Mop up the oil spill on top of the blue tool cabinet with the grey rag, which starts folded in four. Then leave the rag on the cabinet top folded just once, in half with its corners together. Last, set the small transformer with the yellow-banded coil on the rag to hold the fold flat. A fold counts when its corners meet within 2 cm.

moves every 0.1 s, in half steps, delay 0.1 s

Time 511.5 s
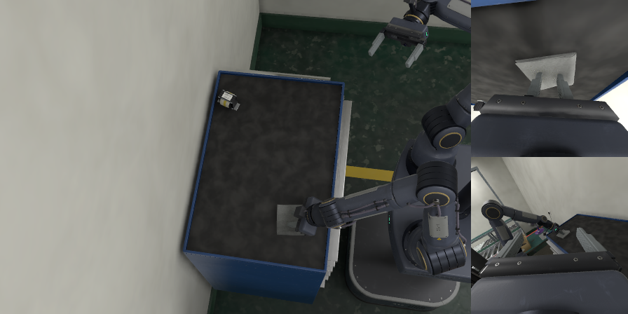C567 R585836460441507419424532557110e679826458 L514916365452586516468500405030e599812356

L536510520
L524510529
L511510534
L496510534
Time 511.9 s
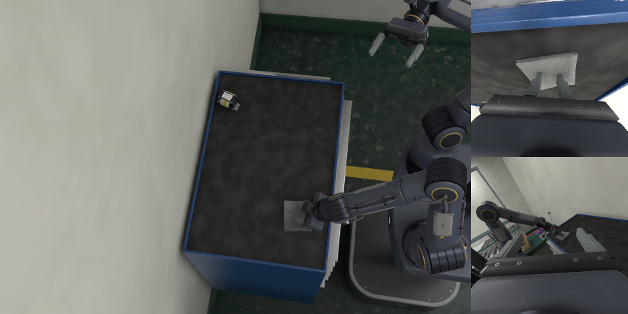C567 R585836460441507419424531557110e680826458 L518916368452586516468500405030e603812358

L481510530
L470510518e474518527
L463510509
L460510498
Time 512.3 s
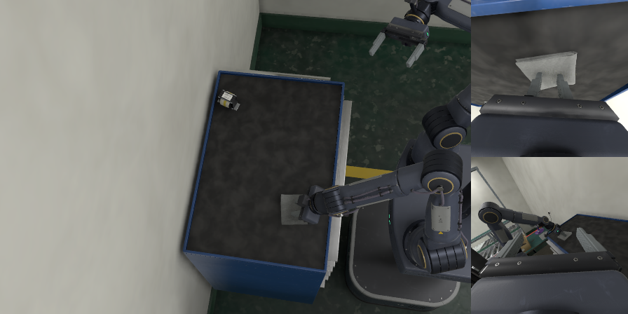C567 R585836460441507419425531558110e680826458 L513916374453587516467500405030e601816365

L462510487
L469510475
L479510468
L493510463
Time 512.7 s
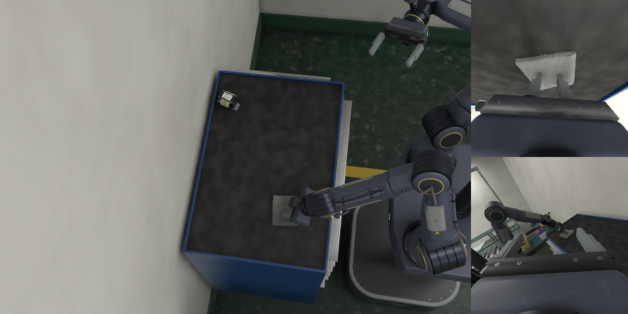C567 R585836460441507419424531558110e680826458 L507916371453587517467500406030e596816363

L507510463
L523510469
L535510477
L542510487
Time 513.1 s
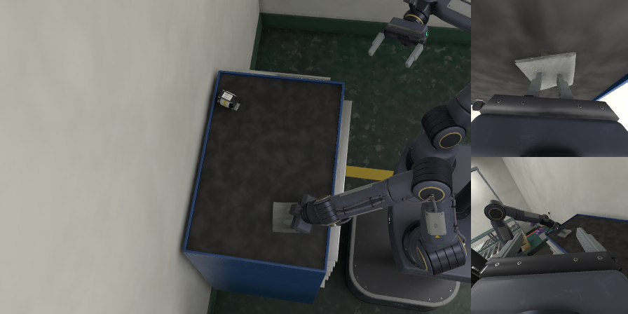C567 R585836460442507419424532557110e680826458 L510916365452586517467500405030e597814358

L543510497
L539510509
L536510518
L526510528
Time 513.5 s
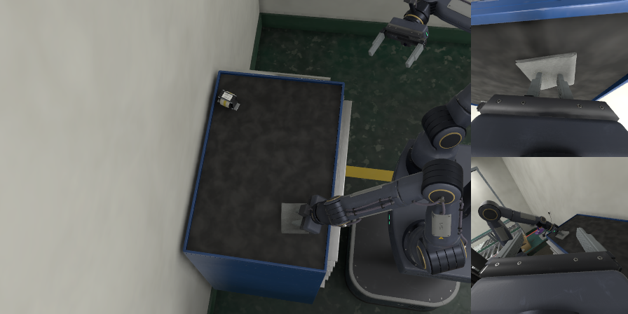C567 R585836460441507419424532557110e679826458 L517916367452586516468500405030e602813358

L515510533
L498510533
L485510529
L486510518
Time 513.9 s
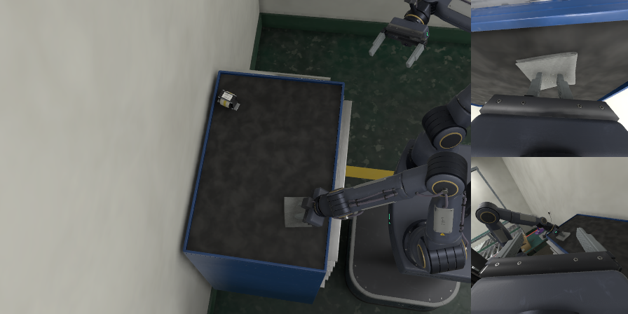C567 R585836460441507419424531558110e680826458 L517916372452586516468500405030e604815363

L492510508
hold
L499510502
L497510503
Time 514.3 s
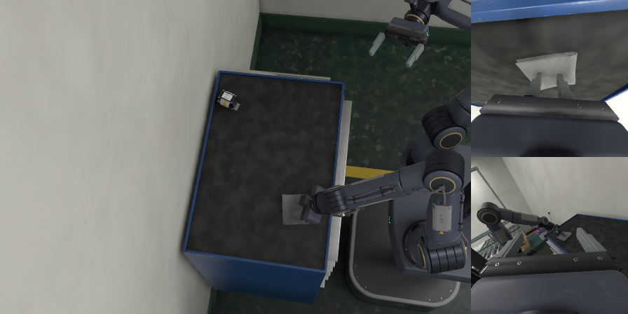C567 R585836460441507419424531558110e680826458 L516916373453587516468500405030e604815364

L484510504
L470510504
L460510498
L462510489
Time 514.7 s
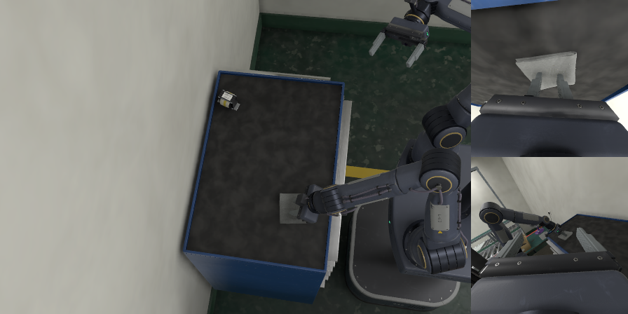C567 R585836460441507419424531558110e680826458 L512916374453587516467500405030e600816365

L467510477
L478510469
L493510463
L509510463
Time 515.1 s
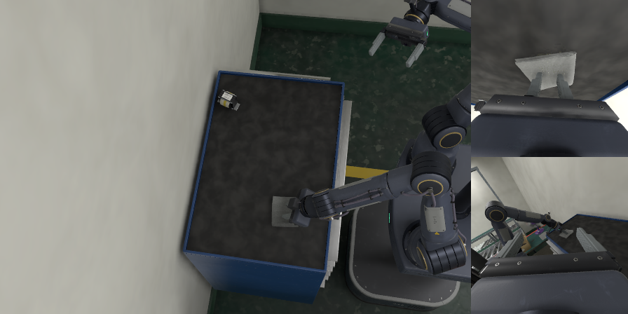C567 R585836460441507419424532557110e680826458 L507916370453586517467500406030e596816362

L523510469
L533510477
L540510488
L543510497
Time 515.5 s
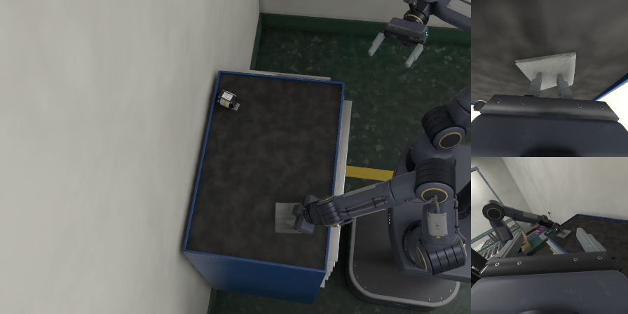C567 R585836460442507419424532557110e679826458 L512916365452586517468500405030e599813357

L540510510
L536510518
L525510527
L513510534
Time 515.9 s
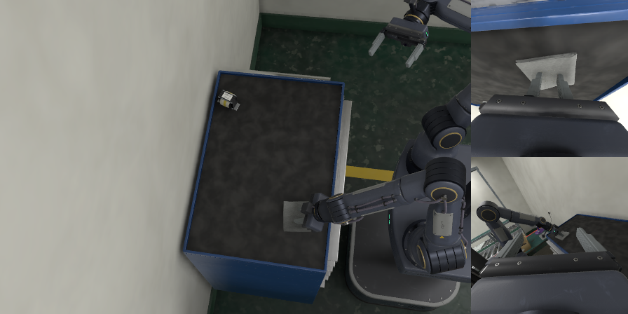C567 R585836460441507419424531557110e679826458 L518916368452586516468500405030e604813359

L496510534
L481510530
L470510520
L465510509
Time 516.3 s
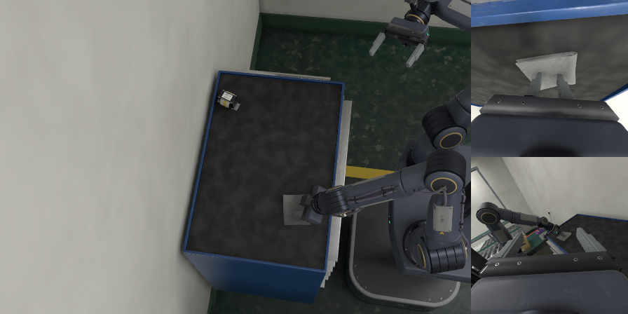C567 R585836460441507419425531558110e680826458 L515916374453587516468500405030e603815365

L462510497
L464510487
L469510475
L479510466
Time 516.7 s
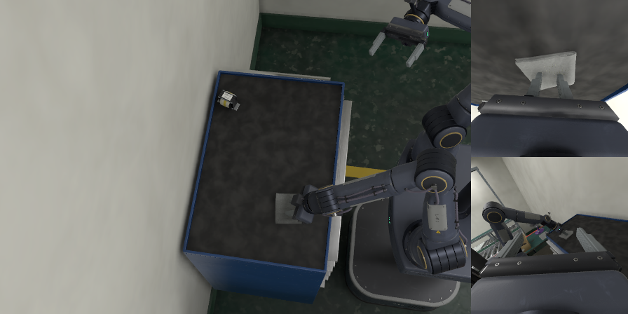C567 R585836460441507419424531558110e680826458 L509916373453587517467500406030e597816364

L495510464
L511510464
L526510471
L536510478
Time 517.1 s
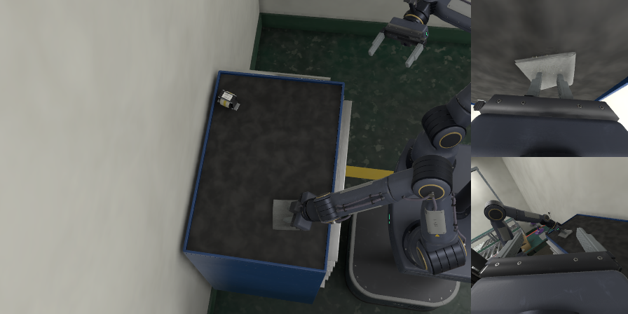C567 R585836460441507419424532557110e680826458 L509916368452586517467500405030e596815360

L541510492
L542510502
L538510513
L532510521
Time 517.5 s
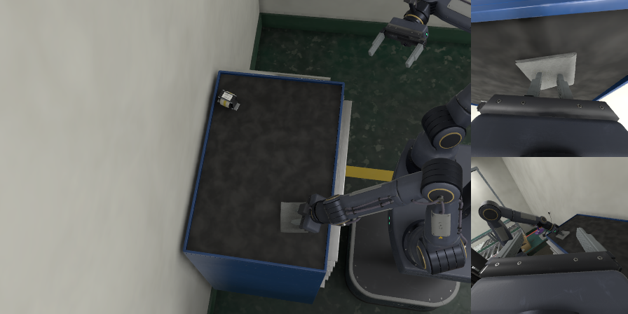C567 R585836460441507419424532557110e679826458 L516916367452586516468500405030e602813358

L521510528
L508510533
L491510531
L478510526
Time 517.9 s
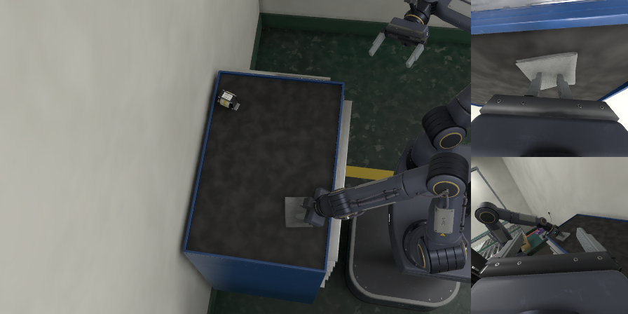C567 R585836460441507419424531558110e680826458 L518916372452586516468500405030e605814363

L469510516
L464510505
L463510493
L464510482
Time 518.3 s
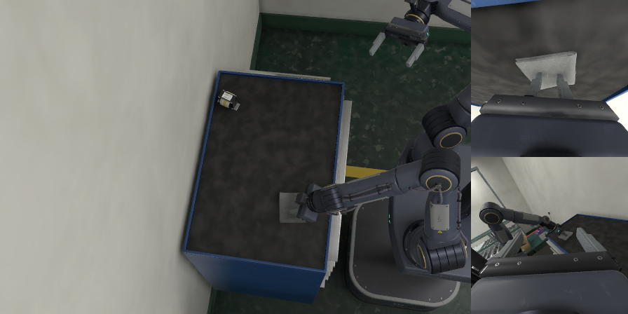C567 R585836460441507419425531558110e680826458 L512916374453587516467500405030e600816365

L475510473
L485510467
L503510464
L516510467
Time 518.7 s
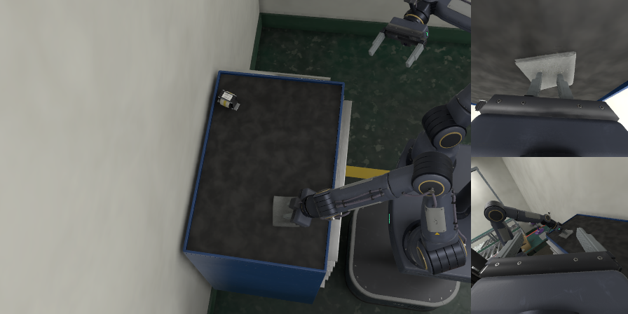C567 R585836460441507419424532557110e680826458 L509916370453586517467500406030e597815361

L516510475
hold
hold
hold
